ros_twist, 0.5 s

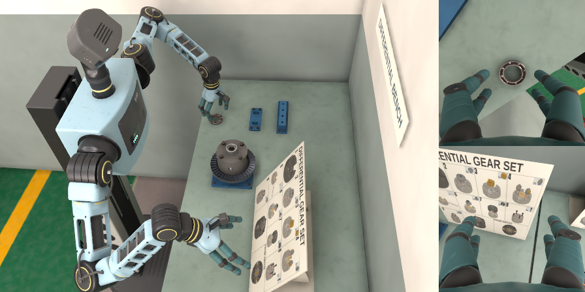R 469 -339 260, 69 19 -70, 27 -96 0, 112, tips 18 -66 131, 19 65 131, -19 65 132, -19 -66 131. L 286 360 56, 0 0 -100, -65 -76 0, 71, tips 19 44 131, 19 -44 132, -19 -44 131, -19 43 132. Base. Camera 576 -836 1223, -16 64 -75, 99 14 -8

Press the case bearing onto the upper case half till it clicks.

right_twist: {linear: {x: 0.000, y: 0.000, z: 0.000}, angular: {x: 0.00, y: 0.00, z: 0.00}}
right_gripper: {position: 0.111}
right_thumb: {thumb_x: 0.000, thumb_y: 0.000, thumb_z: 0.000}
right_index: {index_x: 0.000, index_y: 0.000, index_z: 0.000}
right_middle: {middle_x: 0.000, middle_y: 0.000, middle_z: 0.000}
right_ring: {ring_x: 0.000, ring_y: 0.000, ring_z: 0.000}
left_twist: {linear: {x: -0.003, y: -0.003, z: -0.073}, angular: {x: 0.00, y: 0.00, z: 0.00}}
left_gripper: {position: 0.044}
left_thumb: {thumb_x: 0.000, thumb_y: -0.024, thumb_z: -0.002}
left_index: {index_x: 0.000, index_y: 0.030, index_z: -0.002}
left_middle: {middle_x: 0.000, middle_y: 0.031, middle_z: -0.002}
left_ring: {ring_x: 0.000, ring_y: -0.030, ring_z: -0.002}
cmd_vel: {linear: {x: 0.000, y: 0.000}, angular: {z: 0.000}}
